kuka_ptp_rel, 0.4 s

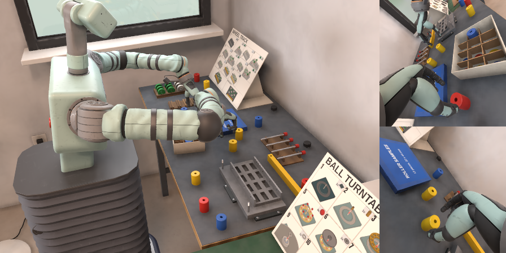R joints 87 38 -83 96 68 -77 99, 556 -21 863, -1 -1 -100, 98 20 -1, 28, tips 12 11 105, 13 68 105, 5 36 62. L joints 44 67 -37 106 106 -68 -6, 492 230 864, 0 0 -100, -48 88 0, 31, tips 13 -9 105, 13 -68 105, 5 -36 63. Torso joints 215. Base. Camera 111 -1150 1648, 21 82 -53, 96 -29 -6

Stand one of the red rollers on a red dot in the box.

R: PTP_REL {A1 -0.33, A2 0.22, A3 0.60, A4 -2.93, A5 -0.05, A6 2.26, A7 -2.93}
R: GRIP(28.4)
L: PTP_REL {A1 0.19, A2 -0.29, A3 -0.17, A4 -0.08, A5 -0.27, A6 -0.04, A7 0.24}
L: GRIP(29.4)
